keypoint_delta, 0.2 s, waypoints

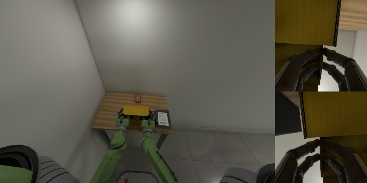R 84 627 406, 11 17 98, -99 -5 12, 0, tips 18 -8 147, 18 6 146, -18 5 147, -18 -8 146. L -104 627 418, 2 17 99, -100 5 1, 0, tips 18 7 147, 18 -6 147, -18 -7 146, -18 6 146. Base. Camera 1605, 0 69 72, 100 0 0

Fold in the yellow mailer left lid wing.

R500500501501501500501501500t500512494i500488494m500480489r500512495 L500501503495501500504500500t500487494i500516492m500517491r500488494
